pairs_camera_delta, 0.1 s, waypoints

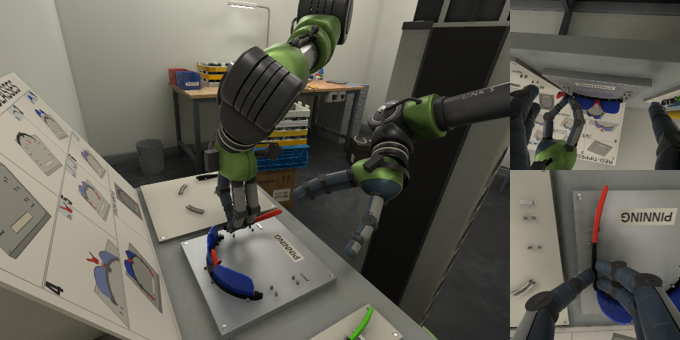R -35 85 456, -2 91 41, 56 35 -75, 1, tips 0 -9 146, 12 9 147, -12 9 147. L 119 82 452, -80 61 -2, 38 47 -80, 126, tips 0 75 145, 12 -74 147, -12 -74 147. Base. Camera 313, 4 -90 -43

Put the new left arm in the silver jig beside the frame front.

R: position x=-3 y=+6 z=+2 rotation rx=+0.2 ry=-0.2 rz=+0.0 grip=-1 thumb thumb_x=+0 thumb_y=+5 thumb_z=-2 index index_x=+0 index_y=-5 index_z=-2 middle middle_x=+0 middle_y=-4 middle_z=-2 | L: position x=+0 y=+0 z=+0 rotation rx=+0.2 ry=+0.2 rz=-0.4 | base forward=+0 left=+0 turn_left=+0.1
